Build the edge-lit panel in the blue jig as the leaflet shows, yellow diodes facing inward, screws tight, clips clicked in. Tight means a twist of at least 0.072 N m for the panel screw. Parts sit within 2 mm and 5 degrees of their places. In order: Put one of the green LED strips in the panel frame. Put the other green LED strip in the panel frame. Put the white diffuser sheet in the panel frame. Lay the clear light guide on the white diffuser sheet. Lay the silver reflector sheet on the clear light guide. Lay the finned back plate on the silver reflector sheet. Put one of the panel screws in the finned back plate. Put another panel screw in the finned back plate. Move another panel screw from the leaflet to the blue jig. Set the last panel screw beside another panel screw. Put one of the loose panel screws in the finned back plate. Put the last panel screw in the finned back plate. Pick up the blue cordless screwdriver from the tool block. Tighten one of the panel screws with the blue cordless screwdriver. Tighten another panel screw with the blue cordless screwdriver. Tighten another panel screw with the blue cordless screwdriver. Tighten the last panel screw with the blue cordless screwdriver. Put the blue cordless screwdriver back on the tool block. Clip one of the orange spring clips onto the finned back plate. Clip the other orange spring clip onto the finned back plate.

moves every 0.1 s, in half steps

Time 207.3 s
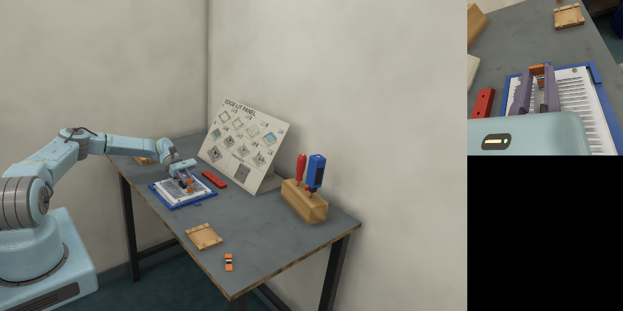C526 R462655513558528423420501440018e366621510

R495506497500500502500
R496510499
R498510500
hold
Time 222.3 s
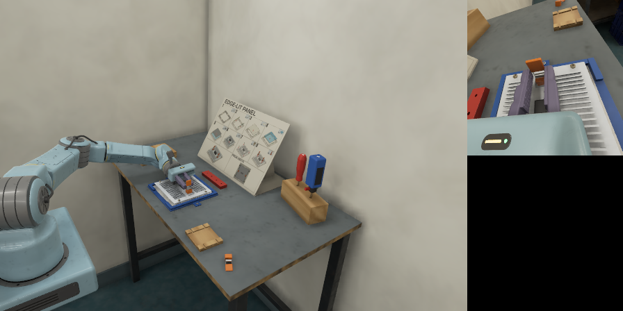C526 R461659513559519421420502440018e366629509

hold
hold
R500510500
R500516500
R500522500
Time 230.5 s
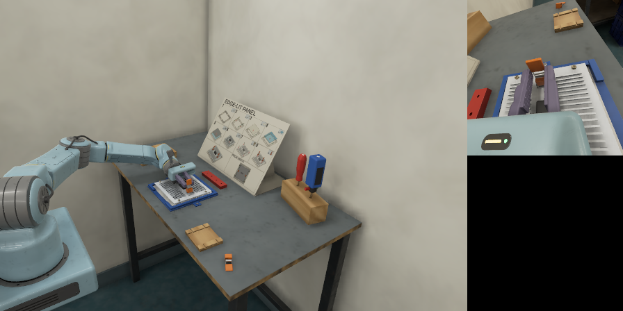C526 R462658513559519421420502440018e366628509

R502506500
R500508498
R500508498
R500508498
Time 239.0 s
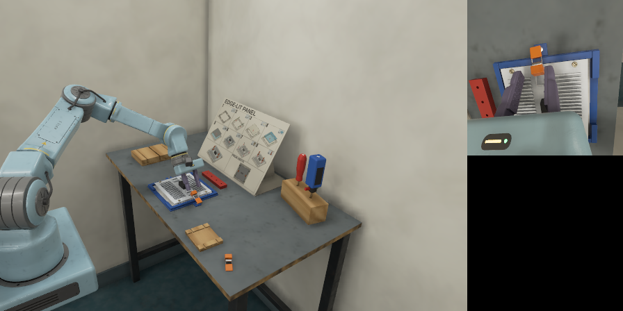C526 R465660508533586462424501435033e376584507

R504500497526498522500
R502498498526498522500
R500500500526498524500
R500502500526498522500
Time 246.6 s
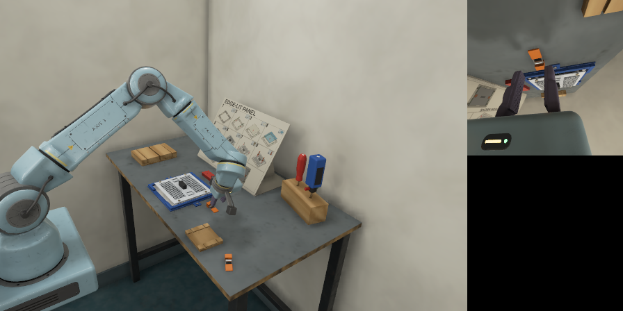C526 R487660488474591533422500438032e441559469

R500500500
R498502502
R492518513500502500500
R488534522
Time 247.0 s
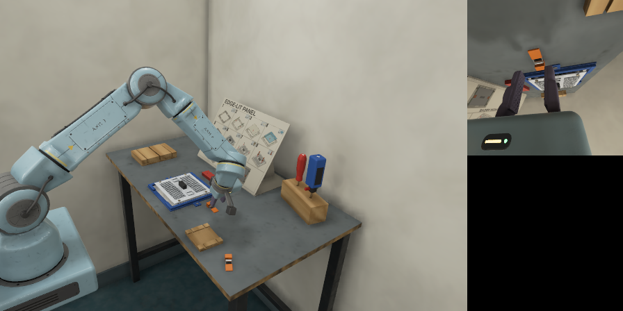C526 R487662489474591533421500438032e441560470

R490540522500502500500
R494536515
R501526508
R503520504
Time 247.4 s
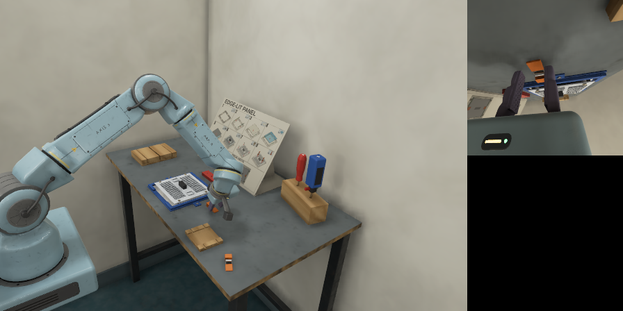C526 R485669493474591533421500439032e442565473

R504510501
hold
hold
hold
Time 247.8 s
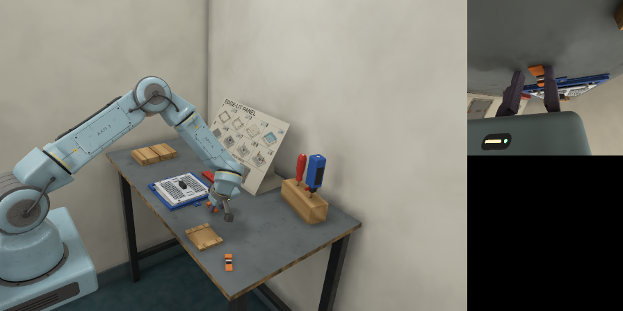C526 R486671493474591533421500439032e443566473

R498500500500500500468
hold
R500500500
hold
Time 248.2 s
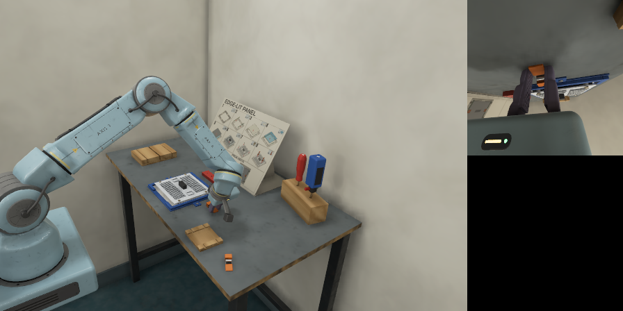C526 R486671493474591533421500439019e443566473

hold
hold
R500490500
R500470500
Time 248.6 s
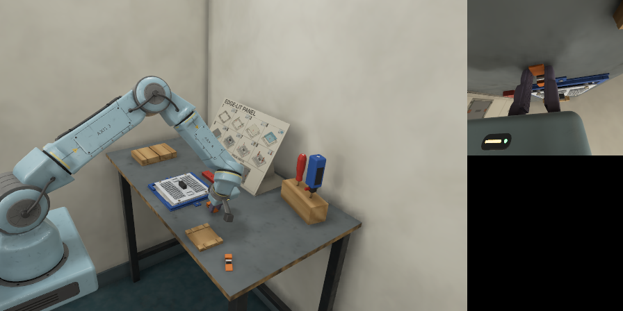C526 R486670493474591533421500439018e443565473

R500462500496500499500
R498472500489502494500
R495482507482502489500
R488480512475502484500
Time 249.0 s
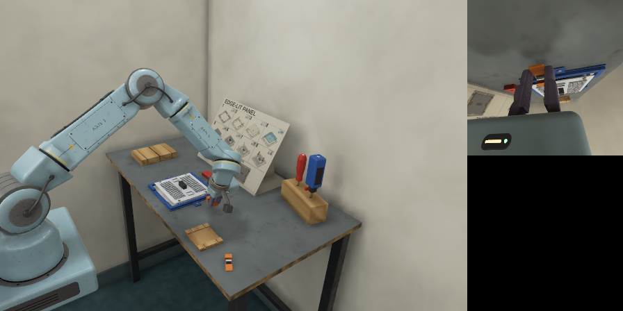C526 R486664493477593529420499440018e437561475

R481480517471502483500
R475484522468502481500
R474488527468502479500
R472490527468500479500
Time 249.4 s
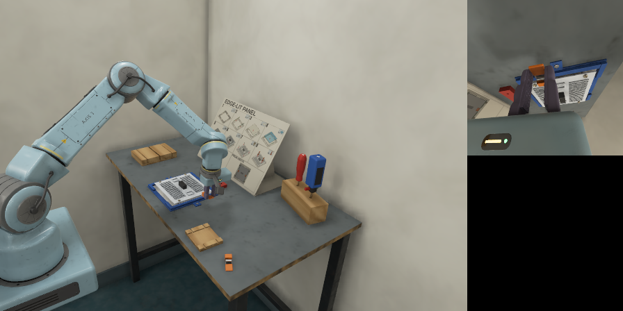C526 R480660498493600505419497442018e420560486

R474490527468500481500
R472490527468502479500
R472492525468502479500
R471492523470500479500
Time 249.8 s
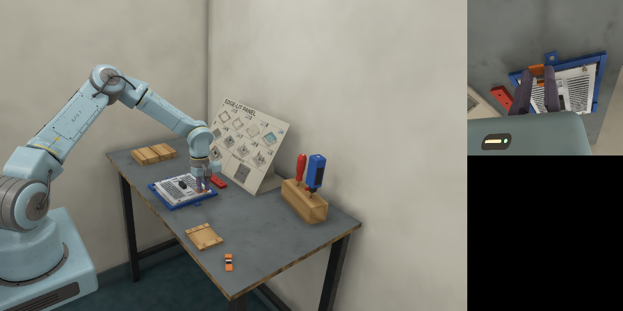C526 R474658504508598482418496444018e403566497

R475492522470500479500
R475492520468500479500
R477492518468500479500
R478492516470498479500
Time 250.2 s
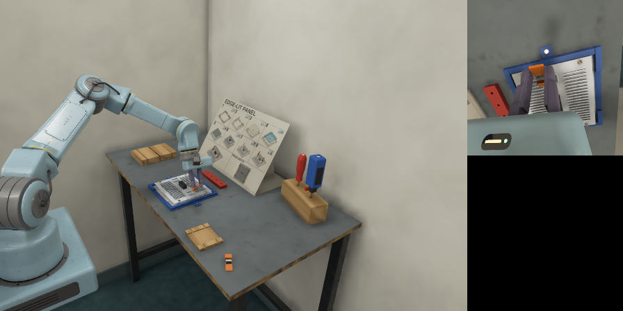C526 R469656508523589461417497445018e388577505

R480492516470498479500
R484492513470498479500
R484494511470498479500
R485494509472498478500
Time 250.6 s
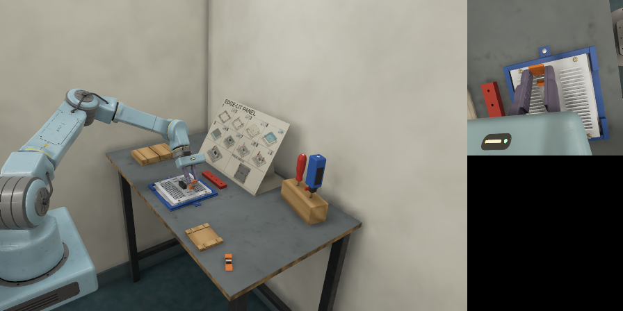C526 R466654511535576445417498444018e377589509

R487494508470498477500
R491494506470498477500
R493496505470496479500
R494496503472496478500
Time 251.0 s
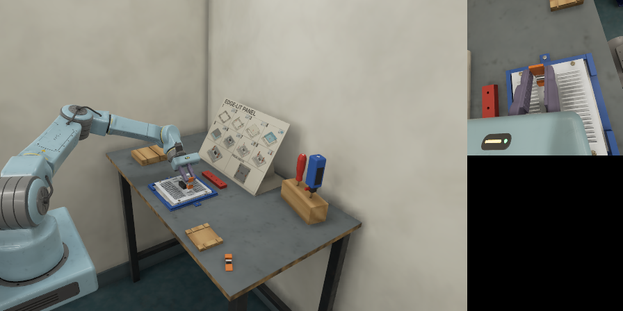C526 R463653513549552430418500442018e370603511

R496498501472496476500
R498500500472496476500
R500508500479496483500e488570498
R502518500488498492500e495552497
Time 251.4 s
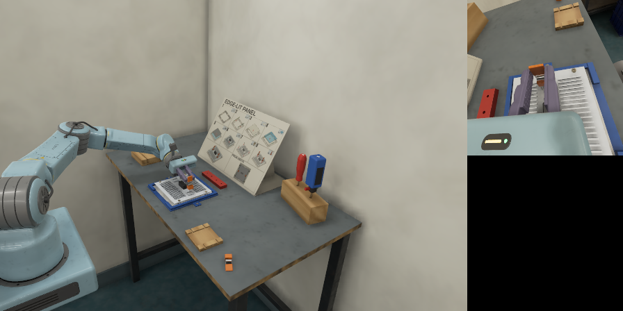C526 R462653513558530424420502440018e366617511

R500520498e500528498
R500512500
hold
hold
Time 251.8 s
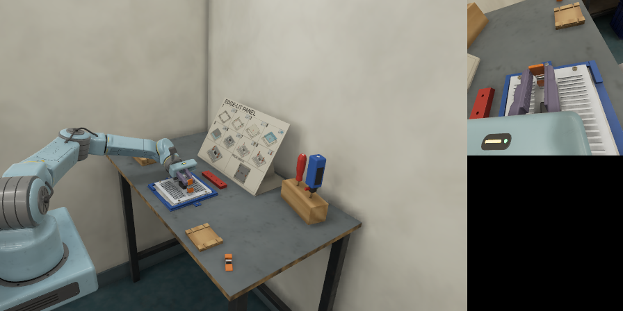C526 R462656513558528423420501440018e366621510

hold
R500504498502500502500
R501510496
R501512496500500502500
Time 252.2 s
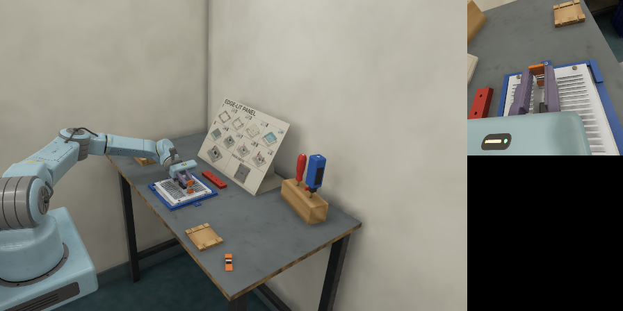C526 R462657512558529424420501440018e366621510

R500510498
R500510500
hold
hold
R500510500
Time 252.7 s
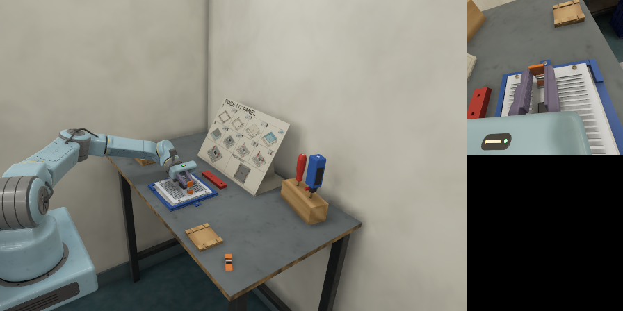C526 R462658512558528423420501440018e366622510

R500514500
R502520500
R502524500
R502524500
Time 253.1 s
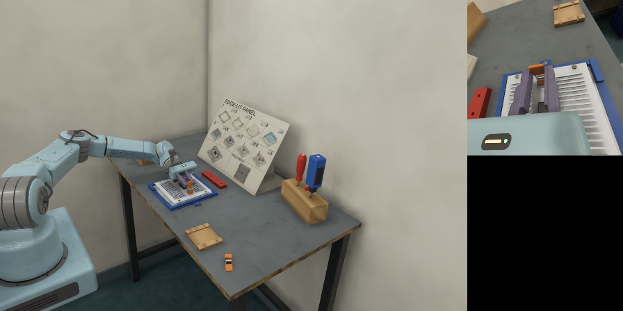C526 R462658512558527423420502440019e366623510

R502522500
R500514500
R500506500
R500498500
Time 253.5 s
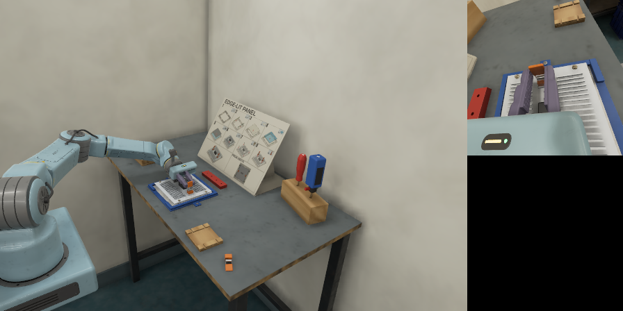C526 R462658512558528423420501440018e366623510

R500490500
R500488500
hold
hold
hold
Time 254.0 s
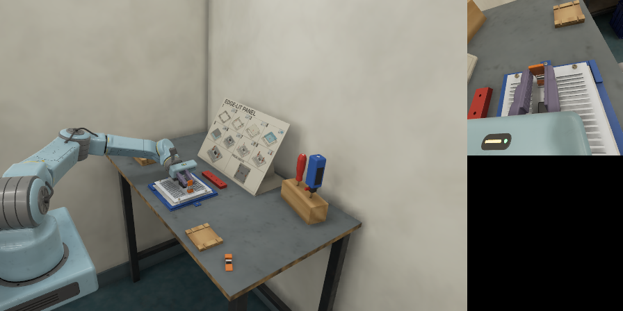C526 R462657512558529424420500440018e366621510

R500502500502500500500
R498504500
R498508500502500502500
R498508500
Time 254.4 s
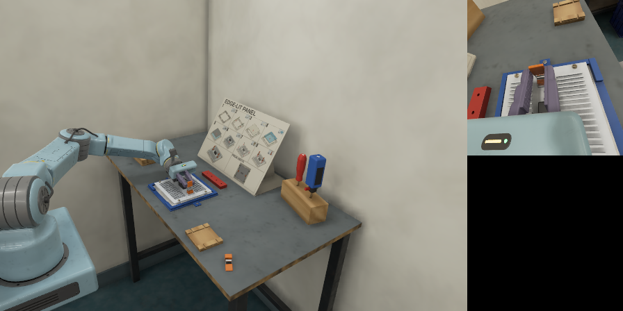C526 R462658512557530424420501440018e366622510

R498506500
hold
hold
R498504500500500500513
hold
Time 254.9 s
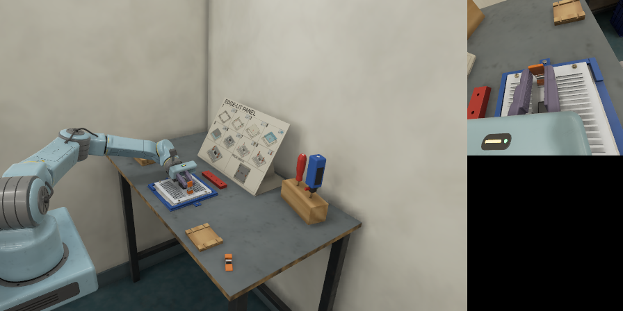C526 R462658512558530424420501440022e366622510

hold
hold
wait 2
R493494505
R484486511
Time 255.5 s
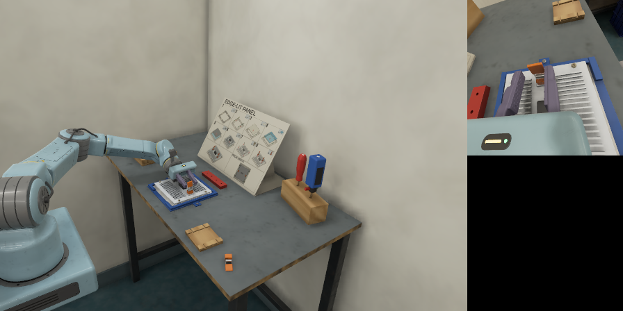C526 R461658513557530424420501440032e365622510

R479476518
R479468520502500500500
R486468511511502502500
R495472493521504507500
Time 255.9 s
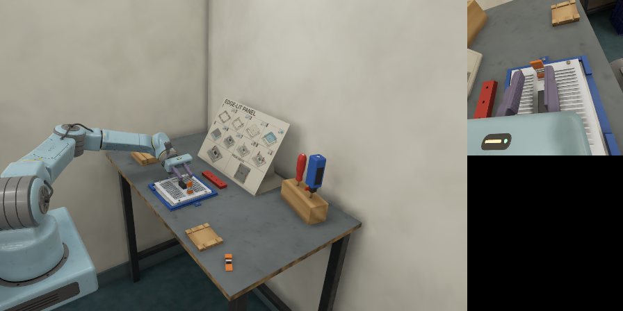C526 R457652516557533425420502440032e363616510

R510480466530506509500
R523490443532506511500
R532498426533506513500e512434498
R537504419533508513500e524428496
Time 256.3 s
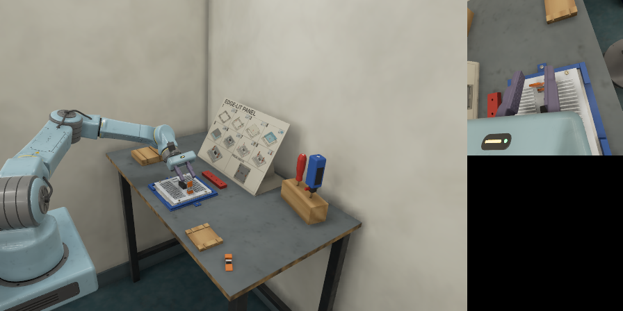C526 R462650505550554432417509445032e363603510

R538508414532508511500e534428494
R540510412534508510500
R540510412535506512500
R540512414533506513500
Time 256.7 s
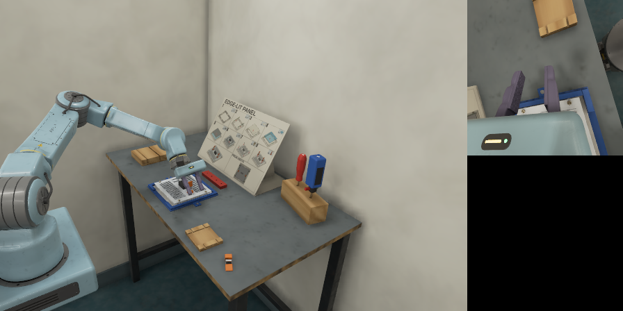C526 R470652486541573446413514453032e373587508

R539512416533508513500
R537512417533508513500
R535514417532508511500
R535514421532508511500e618408429
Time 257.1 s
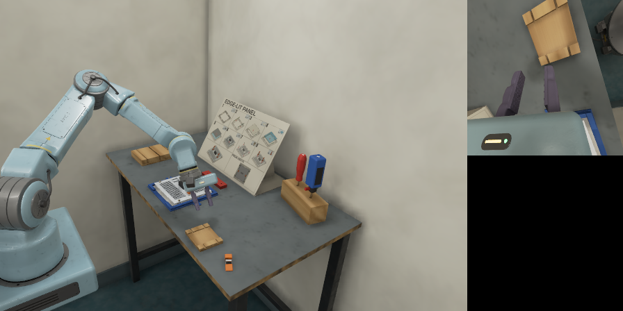C526 R478655468531588463409516462032e394568500

R534512423533506513500
R532510426533506513500
R530512428533508513500
R531512430531508513500
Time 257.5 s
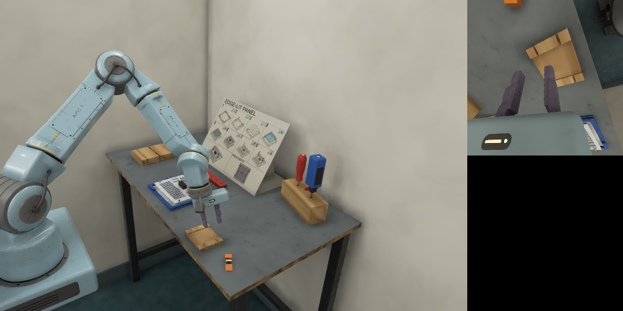C526 R486658451521597484406515471032e421552479

R529508434533508513500
R526508439533508513500
R526508439533508513500
R525508443533508515500
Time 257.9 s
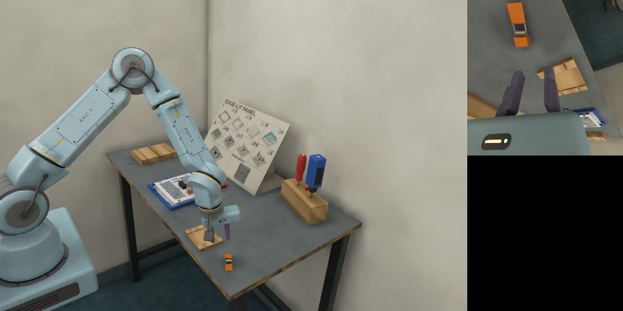C526 R492660438511599506403512480032e440546457

R523506443533508515500
R522504448531508515500
R520504452531510513500
R519504456531510513500
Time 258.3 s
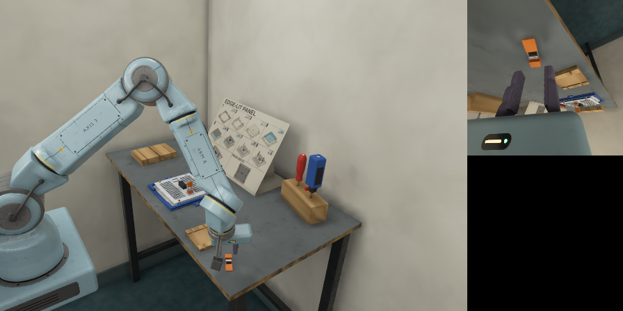C526 R497661427501596529401505488032e452549438

R512502465526506512500
R508500478517504507500
R504500489
R502500498502500502500
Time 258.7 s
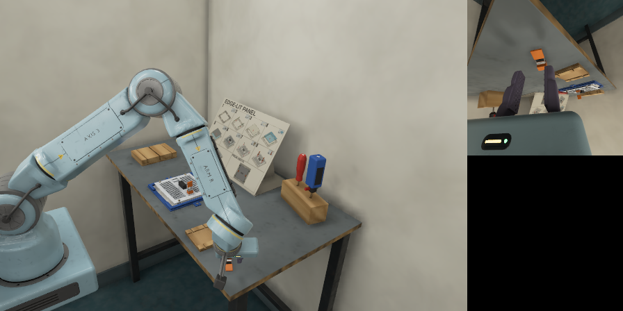C526 R499661421497591542400501492032e458552428

hold
R500500500
hold
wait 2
R498498500
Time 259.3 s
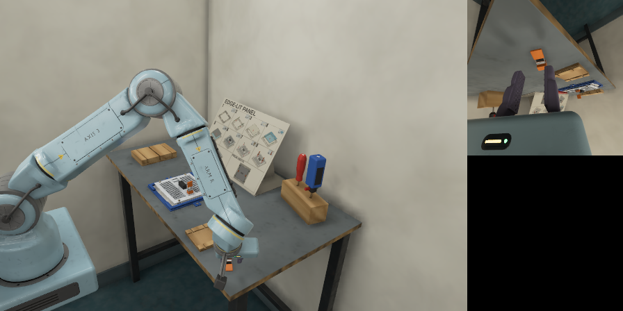C526 R499661421497591542400500491032e458552428

hold
hold
hold
R500518514500502500500
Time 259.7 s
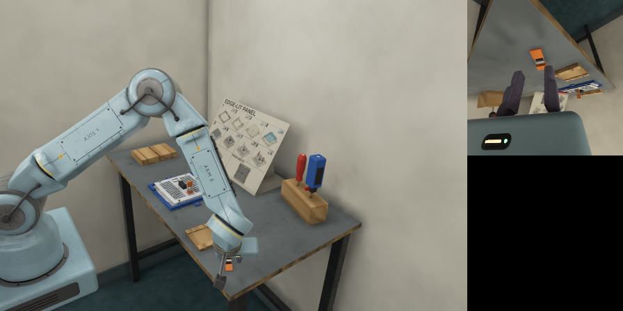C526 R499661421497591542400500492032e458551428

R499536529
R499542529
R501536516
R505526505
